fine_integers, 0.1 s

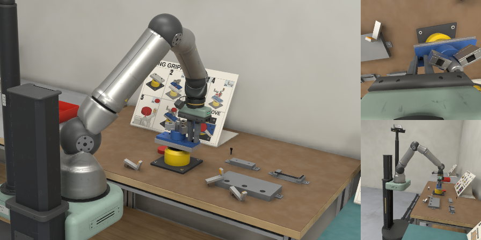R 552 -61 963, 0 0 -100, 4 100 0, 15. Base. Camera -1106 -1050 1691, 80 50 -32, 55 -84 4
55220,-6144,96328,-617,-31377,26,1526,0,0,0

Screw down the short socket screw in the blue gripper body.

55215,-6144,96326,-3757,-31155,21,26,3,12,0
